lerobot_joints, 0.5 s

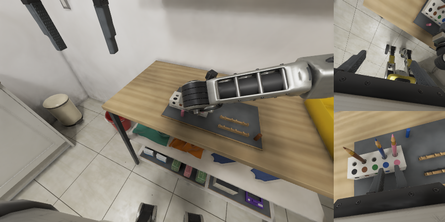R joints 97 18 -109 111 -131 89 -65, 487 -60 89, 66 -19 -72, -27 -96 1, 25. L joints 140 50 -104 104 -53 106 -124, 354 220 339, 0 0 -100, 0 -100 0, 110. Torso joints 407. Base. Camera 119 13 421, 68 11 -73, 16 -99 0
{"right_j1.pos": 96.9, "right_j2.pos": 17.5, "right_j3.pos": -109.0, "right_j4.pos": 110.7, "right_j5.pos": -130.7, "right_j6.pos": 89.0, "right_j7.pos": -65.2, "right_grip.pos": 23, "left_j1.pos": 139.8, "left_j2.pos": 49.9, "left_j3.pos": -104.0, "left_j4.pos": 104.2, "left_j5.pos": -53.0, "left_j6.pos": 106.0, "left_j7.pos": -124.2, "left_grip.pos": 100, "t1.pos": 407.5, "forward.pos": 0.0, "left.pos": 0.0, "turn_left.pos": 0.0}

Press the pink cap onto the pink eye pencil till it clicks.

{"right_j1.pos": 94.2, "right_j2.pos": 13.7, "right_j3.pos": -100.1, "right_j4.pos": 95.5, "right_j5.pos": -110.0, "right_j6.pos": 84.2, "right_j7.pos": -80.1, "right_grip.pos": 33, "left_j1.pos": 139.8, "left_j2.pos": 49.8, "left_j3.pos": -104.0, "left_j4.pos": 104.2, "left_j5.pos": -53.0, "left_j6.pos": 106.0, "left_j7.pos": -124.2, "left_grip.pos": 100, "t1.pos": 407.5, "forward.pos": 0.0, "left.pos": -0.1, "turn_left.pos": 0.0}
